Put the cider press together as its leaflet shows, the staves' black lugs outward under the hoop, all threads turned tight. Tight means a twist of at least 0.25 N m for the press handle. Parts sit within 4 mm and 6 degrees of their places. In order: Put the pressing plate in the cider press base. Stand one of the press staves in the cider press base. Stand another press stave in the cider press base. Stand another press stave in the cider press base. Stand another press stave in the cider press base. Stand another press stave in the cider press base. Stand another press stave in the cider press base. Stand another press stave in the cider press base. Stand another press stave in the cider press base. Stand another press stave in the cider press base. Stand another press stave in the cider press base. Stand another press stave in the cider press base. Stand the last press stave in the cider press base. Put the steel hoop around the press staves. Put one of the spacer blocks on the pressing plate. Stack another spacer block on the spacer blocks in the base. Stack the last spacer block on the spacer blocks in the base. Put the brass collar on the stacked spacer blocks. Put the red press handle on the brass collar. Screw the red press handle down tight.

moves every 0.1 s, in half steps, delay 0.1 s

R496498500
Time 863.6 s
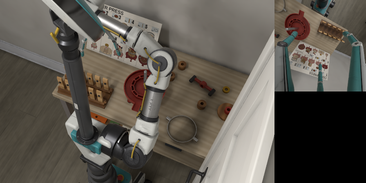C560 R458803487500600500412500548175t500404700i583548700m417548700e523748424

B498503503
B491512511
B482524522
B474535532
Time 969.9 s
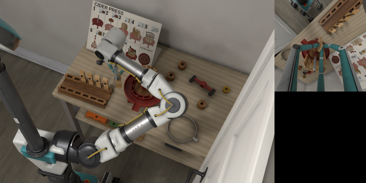C560 R479837465499600503505497600004t500491698i504507697m497507697e536777392

R630508429500480498500
R624510433500480498500
R611516444500480498500
R580526473500486498500
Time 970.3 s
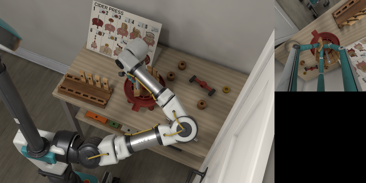C560 R502839453499600504493496600004t500491698i504507697m497507697e545790373

R546534497
R518528509
hold
hold
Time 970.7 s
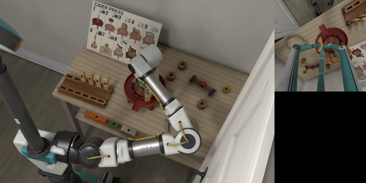C560 R513844451499600504486496599004t500491698i504507697m497507697e547797367

hold
hold
hold
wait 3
R497500512500502500500
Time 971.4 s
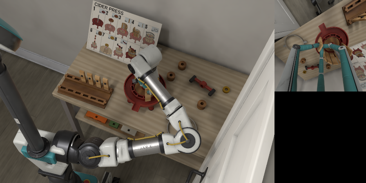C560 R513845451499600503486496599004t500491698i504507697m497507697e547797367

R495502524498506502500
R494506536
R494506538498506502500
R494508528
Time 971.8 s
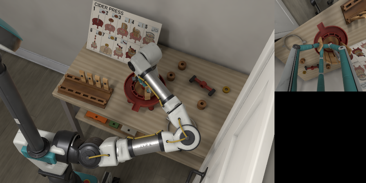C560 R513845455498600503489497599004t500491698i504507697m497507697e547796371

R497506516500502500500
R496508506
R496510500e500500496
R496512498
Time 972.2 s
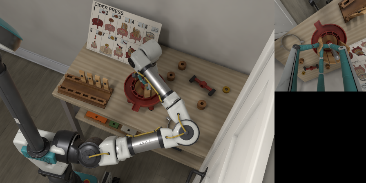C560 R513847458498600502490498599004t500491698i504507697m497507697e546795374

R498512498
R498508498
hold
hold
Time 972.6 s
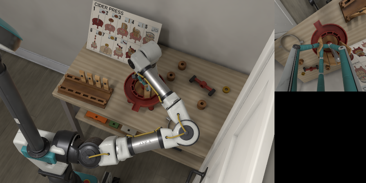C560 R513849458498600502490498599004t500491698i504507697m497507697e546795373

hold
R496506498
R496514498
R496518498
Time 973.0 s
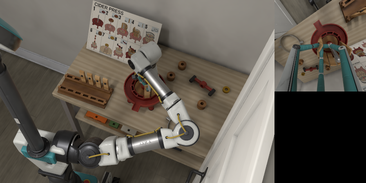C560 R513850458498600502490498599004t500491698i504507697m497507697e546795373

R498516500t500530486i467478480m532477480
R498510500t500511496i488492495m512492495
Rt500499500i501500500m499500500
Rt500499500i501500500m499500500
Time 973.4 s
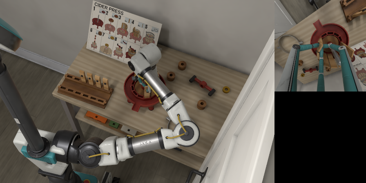C560 R513853459498600502490498599005t500490698i505508697m497508697e547796373

Rt500499500i501500500m499500500
Rt500499500i501500500m499500500
Rt500495500i505502500m494502500
Rt500493500i508502501m490502501
Rt500495501i508501502m491501502
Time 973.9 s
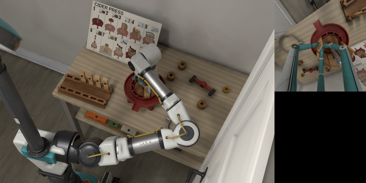C560 R513853459498600502490498599012t500486698i508509698m493509697e547796373

Ri505500501
Rm498499501
R496498500i501500500m499499500
hold
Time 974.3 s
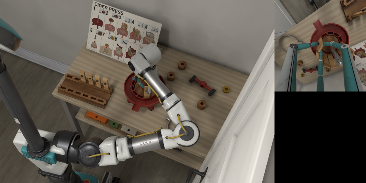C560 R513853459498600502490498599025t500481699i516510699m484510699e547797373

Rm499500500
R498492500
R498474500
R498448500
R496418500500504500500
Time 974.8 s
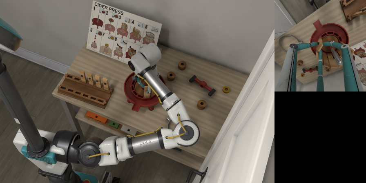C560 R513852459498600502490498599025t500481699i516510699m484510699e546796373

R490400501500508498500
R461400512498514498500e480446531
R429414524498518498500e471436548
R394444540498520500500e464434564
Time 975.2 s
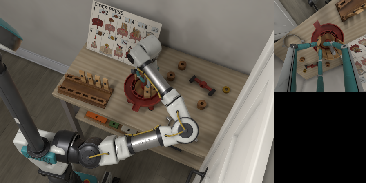C560 R511838459499600502494498600025t500481699i516510699m483510699e544790376

R373476547498520500500t500499500i501500500m499501500e460444576
R363500552500518500500e455450582
R361518552500518500500e451458585
R363528550500518500500e447464587
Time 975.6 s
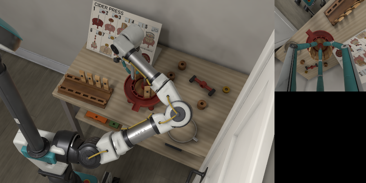C560 R495832466499600501504499600026t500480699i517510699m483510699e537779389

R365538550500518500500e445472587
R367544548500518502500e441478587
R367548548500518502500e435482588
R367548548500518502500e429488590
